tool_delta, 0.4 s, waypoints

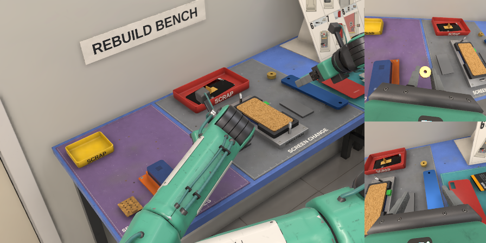R 310 647 1068, -44 66 60, 81 1 58, 88. L -3 632 788, -21 68 70, 95 -1 30, 28. Base. Camera 719, -6 58 81, 99 11 0

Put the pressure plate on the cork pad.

R487520513500501500500 L500500500500500500472 B500500500
